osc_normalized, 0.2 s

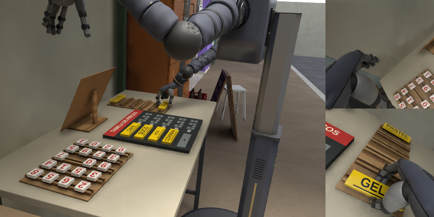R 456 -160 879, -4 22 -97, 99 17 0, 34, tips 15 22 124, 24 70 125, 7 70 125, -10 40 64, -21 40 58. L 436 554 1291, 0 0 -100, -100 0 0, 96, tips 15 12 123, 21 -106 124, 4 -106 125, -13 -107 122, -28 -104 102. Base. Camera -164 1169 1344, 40 -86 -32, -89 -44 6

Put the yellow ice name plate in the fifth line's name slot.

[0.000, 0.003, 0.102, 0.000, 0.000, 0.000, 0.61, 0.000, 0.000, 0.000, -0.002, -0.016, -0.005, -0.006, -0.007, -0.001, 0.000, -0.001, -0.016, 0.001, 0.001, -0.009, 0.000, 0.000, 0.000, 0.000, 0.000, 0.000, -1.00, 0.000, 0.000, 0.000, 0.000, 0.000, 0.000, 0.000, 0.000, 0.000, 0.000, 0.000, 0.000, 0.000, 0.000, 0.000, 0.000, 0.000, 0.000]
